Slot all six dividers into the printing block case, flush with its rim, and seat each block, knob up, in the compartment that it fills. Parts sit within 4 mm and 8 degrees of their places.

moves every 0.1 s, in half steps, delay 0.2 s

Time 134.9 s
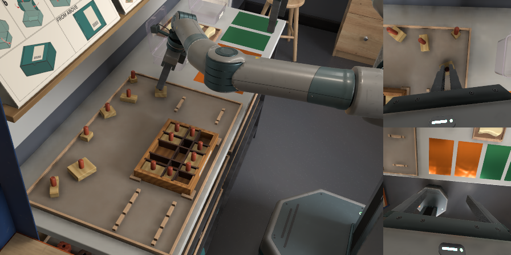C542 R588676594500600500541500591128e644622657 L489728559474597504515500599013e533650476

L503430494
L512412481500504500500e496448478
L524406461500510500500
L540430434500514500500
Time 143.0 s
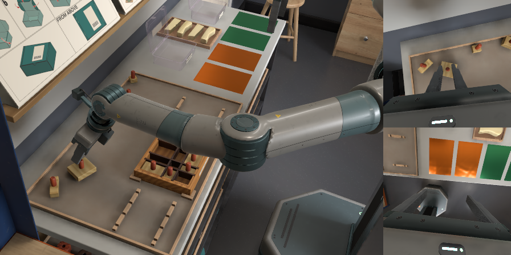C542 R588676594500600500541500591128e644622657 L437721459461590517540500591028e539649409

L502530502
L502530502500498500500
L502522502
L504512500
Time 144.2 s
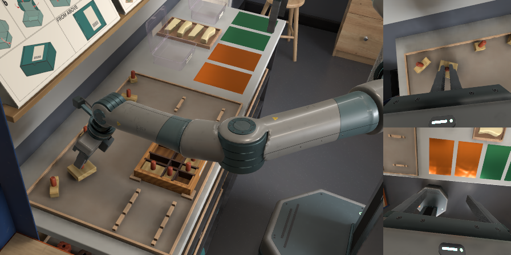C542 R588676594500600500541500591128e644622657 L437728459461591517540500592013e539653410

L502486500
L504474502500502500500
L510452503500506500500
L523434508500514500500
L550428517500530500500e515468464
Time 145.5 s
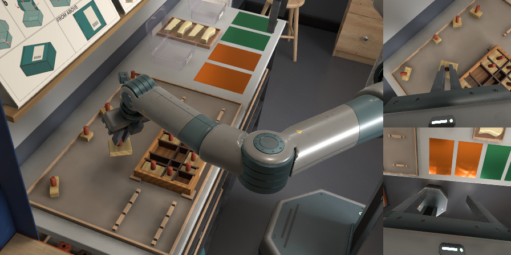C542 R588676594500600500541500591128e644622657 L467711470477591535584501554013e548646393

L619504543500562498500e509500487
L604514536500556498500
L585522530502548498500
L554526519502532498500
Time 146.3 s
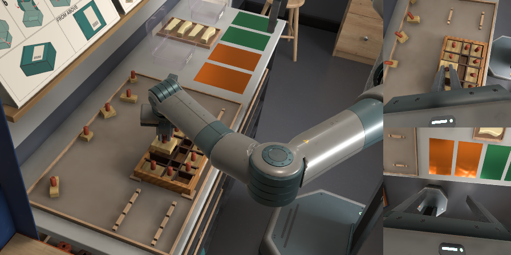C542 R588676594500600500541500591128e644622657 L497717480500590543600500500013e552648387

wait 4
L502498502
L504502502500498502500
L504506502
L502512500
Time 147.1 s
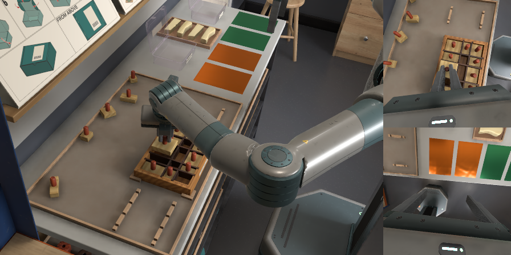C542 R588676594500600500541500591128e644622657 L497718480500591542600500500013e552649387

L502518500500500500500
L502524500
L502526502
L502526502
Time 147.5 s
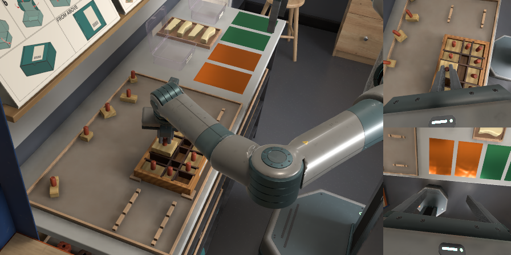C542 R588676594500600500541500591128e644622657 L497720480499591543600501501013e552650387

L502518502
L502512500
hold
hold
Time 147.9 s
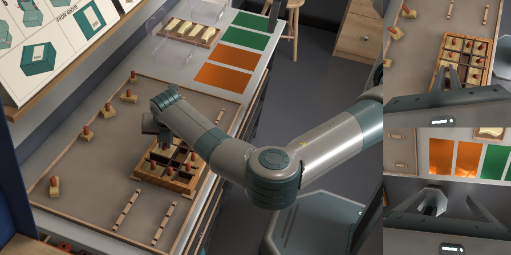C542 R588676594500600500541500591128e644622657 L497725480499591542600500501013e552652387

hold
L502500500500500500510
hold
hold
hold
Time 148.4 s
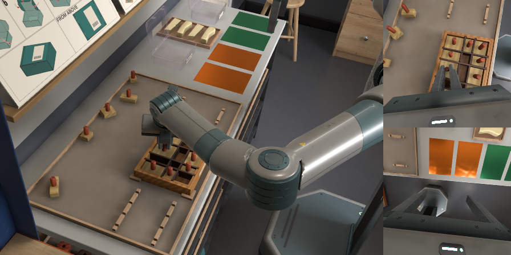C542 R588676594500600500541500591128e644622657 L497726480499591543600500501018e552652387

L504492502
L504482502
L500464500
L496442500
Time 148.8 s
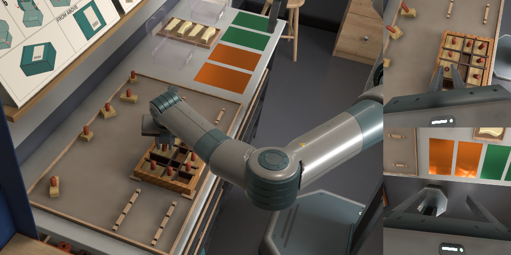C542 R588676594500600500541500591128e644622657 L497725480499591543600500501023e552652387

L473438507504492500500
L435450516508482501500e480484526
L404472525514472503506
L386486529516468502500
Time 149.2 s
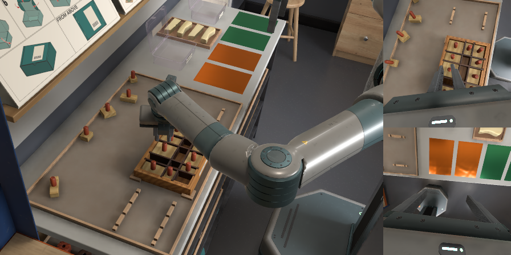C542 R588676594500600500541500591128e644622657 L495718481499590543600500502023e552650387

L380494530516466504500
L380496528516464504500
L380498528517464506500
L380496528517464508500e466514564
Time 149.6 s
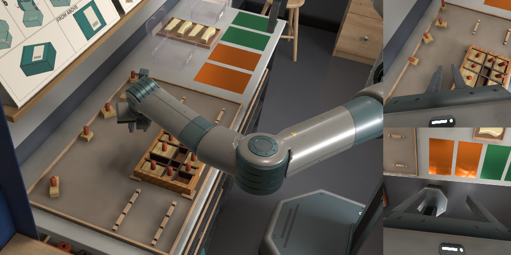C542 R588676594500600500541500591128e644622657 L476714486490586550598500520029e547650395

L380498528517464508500
L380500528515464511500
L390508527513466511500
L406518523511470511500
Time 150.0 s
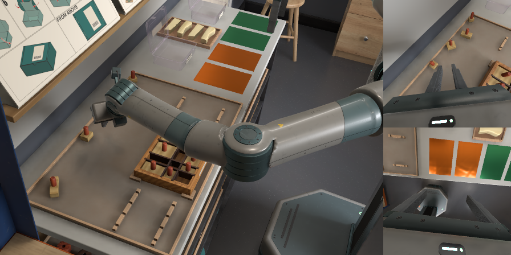C542 R588676594500600500541500591128e644622657 L452714491474579555590499543029e541653405

L433524516509478507500
L461528508507486505500
L482520504
hold
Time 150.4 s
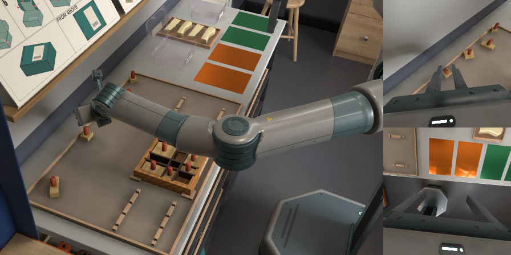C542 R588676594500600500541500591128e644622657 L436717495462574555582499557029e537658417

hold
hold
L504510500
L504522498e499508510
L504530498
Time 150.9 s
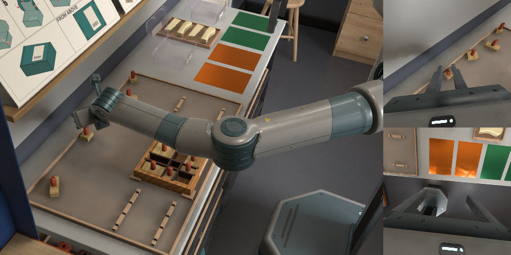C542 R588676594500600500541500591128e644622657 L434720495460573555581500559029e537660419

L504530500
L504522500
L504512500
L502502500
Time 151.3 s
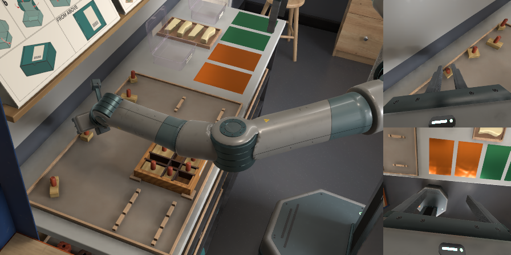C542 R588676594500600500541500591128e644622657 L434725495460573555581500559029e537661419

hold
hold
hold
L502498500500500500471
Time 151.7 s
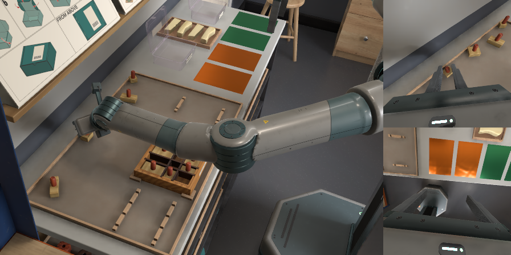C542 R588676594500600500541500591128e644622657 L434727495460573555581500559029e537663420

hold
hold
hold
L504492500
L504482500
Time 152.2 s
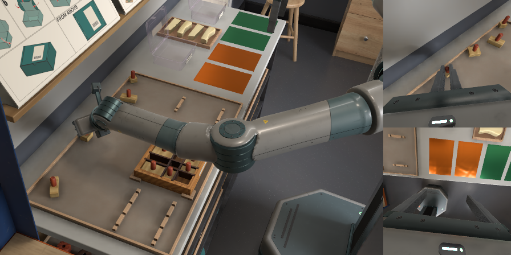C542 R588676594500600500541500591128e644622657 L434727495460573555581500559013e537663420

L504462500
L506438499
L522420500
L546410498
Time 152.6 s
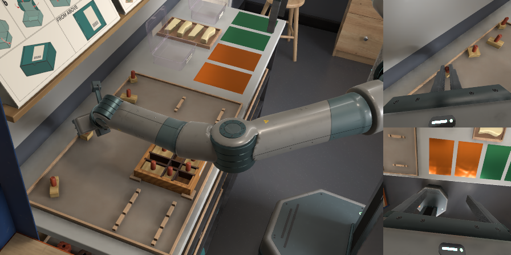C542 R588676594500600500541500591128e644622657 L434724495460573555581500559013e537662419

L576420493e525448425
L602444490500502500500
L620472491
L628490492
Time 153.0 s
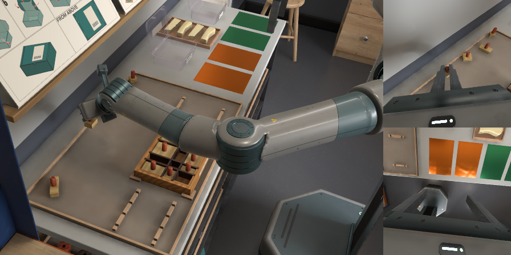C542 R588676594500600500541500591128e644622657 L441710495459573555580500559013e539653410

L630498492
L630500490e547492429
Re496508500 L628500490e546490435
L628500492
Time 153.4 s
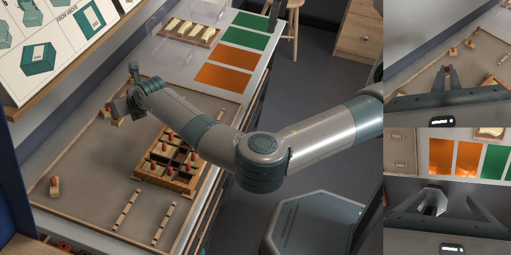C542 R588676594500600500541500591128e644622657 L462707492459573555581501559013e548649393

L630500492
L628498492
L628502490
L626510490
